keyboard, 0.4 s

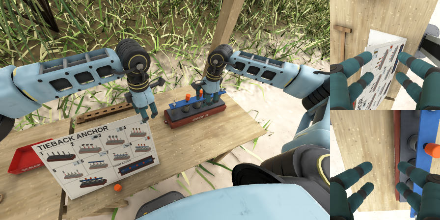R 192 425 411, 0 100 0, -32 0 95, 36, tips 19 -26 131, 19 26 132, -19 26 131, -19 -26 131. L -76 362 283, 0 100 2, 58 2 -82, 37, tips 18 26 131, 19 -27 131, -19 -26 131, -19 26 131. Base. Camera 675, 0 77 64, 100 0 0

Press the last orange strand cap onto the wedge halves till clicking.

L> a92 r23 s21 q1
